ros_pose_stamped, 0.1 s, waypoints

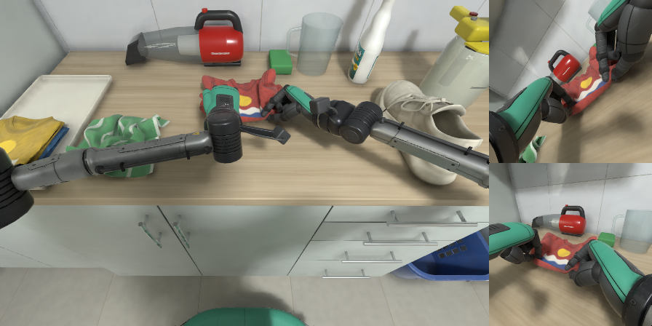R 576 -54 903, 16 70 -70, 92 14 36, 0, tips 5 45 121, 18 51 125, 7 45 63, -10 43 56, -22 42 51. L 574 47 905, 49 18 -85, -87 3 -49, 0, tips 5 -45 121, 18 -50 124, 7 -45 63, -10 -43 56, -22 -41 51. Base. Head 0 46. Camera 131 0 1293, 60 0 -80, 0 -100 0
right_pose: {position: {x: 0.5760, y: -0.0545, z: 0.9025}, orientation: {x: -0.551, y: -0.739, z: -0.356, w: 0.155}}
right_gripper: {position: 0.0000}
right_thumb: {thumb_x: 0.0050, thumb_y: 0.0450, thumb_z: 0.1211}
right_index: {index_x: 0.0180, index_y: 0.0512, index_z: 0.1250}
right_middle: {middle_x: 0.0068, middle_y: 0.0448, middle_z: 0.0627}
right_ring: {ring_x: -0.0098, ring_y: 0.0426, ring_z: 0.0556}
right_little: {little_x: -0.0220, little_y: 0.0421, little_z: 0.0506}
left_pose: {position: {x: 0.5738, y: 0.0471, z: 0.9047}, orientation: {x: -0.686, y: 0.675, z: -0.116, w: 0.246}}
left_gripper: {position: 0.0000}
left_thumb: {thumb_x: 0.0054, thumb_y: -0.0454, thumb_z: 0.1212}
left_index: {index_x: 0.0175, index_y: -0.0505, index_z: 0.1244}
left_middle: {middle_x: 0.0068, middle_y: -0.0452, middle_z: 0.0626}
left_ring: {ring_x: -0.0101, ring_y: -0.0431, ring_z: 0.0559}
left_little: {little_x: -0.0218, little_y: -0.0415, little_z: 0.0507}
base: {forward: 0.0000, left: 0.0000, turn_left: 0.000}
head: {pan: 0.001, tilt: 0.801}

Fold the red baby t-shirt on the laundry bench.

right_pose: {position: {x: 0.5749, y: -0.0559, z: 0.9025}, orientation: {x: -0.554, y: -0.737, z: -0.351, w: 0.162}}
right_thumb: {thumb_x: 0.0155, thumb_y: 0.0470, thumb_z: 0.1217}
right_index: {index_x: 0.0180, index_y: 0.0462, index_z: 0.1225}
right_middle: {middle_x: 0.0068, middle_y: 0.0443, middle_z: 0.0672}
right_ring: {ring_x: -0.0098, ring_y: 0.0416, ring_z: 0.0586}
right_little: {little_x: -0.0215, little_y: 0.0406, little_z: 0.0536}
left_pose: {position: {x: 0.5725, y: 0.0480, z: 0.9047}, orientation: {x: -0.686, y: 0.676, z: -0.114, w: 0.244}}
left_thumb: {thumb_x: 0.0159, thumb_y: -0.0469, thumb_z: 0.1217}
left_index: {index_x: 0.0175, index_y: -0.0465, index_z: 0.1229}
left_middle: {middle_x: 0.0063, middle_y: -0.0437, middle_z: 0.0676}
left_ring: {ring_x: -0.0101, ring_y: -0.0421, ring_z: 0.0589}
left_little: {little_x: -0.0213, little_y: -0.0400, little_z: 0.0537}
base: {forward: -0.0001, left: -0.0003, turn_left: 0.000}
head: {pan: 0.009, tilt: 0.800}
